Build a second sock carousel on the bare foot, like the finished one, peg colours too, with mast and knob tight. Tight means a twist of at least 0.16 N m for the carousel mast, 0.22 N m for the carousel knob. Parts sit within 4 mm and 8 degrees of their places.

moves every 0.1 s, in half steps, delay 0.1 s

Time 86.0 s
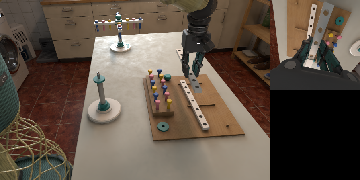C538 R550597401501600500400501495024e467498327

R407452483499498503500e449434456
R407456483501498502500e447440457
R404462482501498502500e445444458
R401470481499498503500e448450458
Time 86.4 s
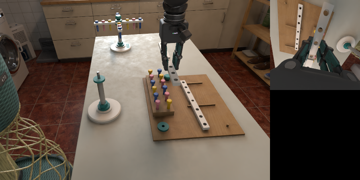C538 R527586396501600500400501493024e452479315

R399478482499498503500e449454460
R399484482501496502500e447456461
R398490480e447462464
R397494481e447466464
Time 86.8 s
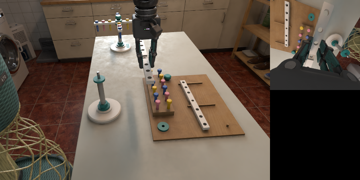C538 R505583392501600500400501491024e440469307

R397498481499498503500e449468467
R399500482e452470470
R407504483e455474475
R415510485501498502500e461478481
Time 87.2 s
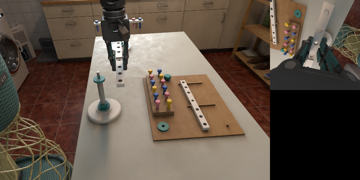C538 R485583389501600500400501490024e431464302

R427514487e470484485
R443516489e481490490
R461518493e489496497
R475518496e496498500
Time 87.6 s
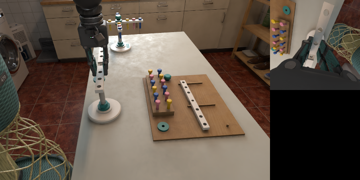C538 R471586386500600500401500489024e424460299

R486514499e501500502
R493510500e502500503
Re504502502
R500502500
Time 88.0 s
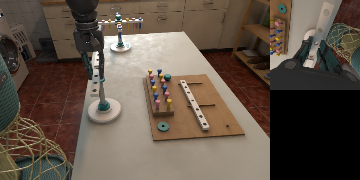C538 R468589385500600500401500490024e423459300

hold
hold
R498500501
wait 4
R500500500
R498504501
